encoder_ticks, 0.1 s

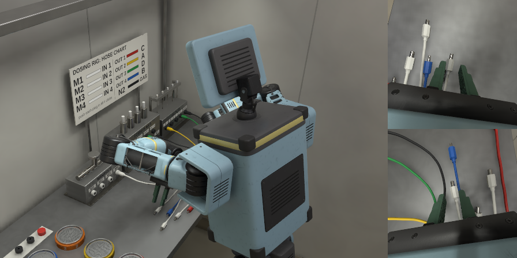R joints 98 48 -109 107 56 -90 135, 467 -337 50, 19 -47 -86, -93 -37 0, 27. L joints 105 22 -118 115 -91 92 21, 316 174 50, -14 48 -87, 96 29 0, 27. Torso joints 489. Base. Camera -715 1054 1218, 60 -62 -51, -70 -71 4
3163,2590,811,3270,2680,1021,3584,27,3238,2296,702,3359,1008,3100,2288,27,489,0,0,2048

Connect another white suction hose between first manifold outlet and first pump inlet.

3155,2595,788,3253,2661,1056,3580,27,3214,2292,685,3347,980,3084,2292,27,488,0,0,2048
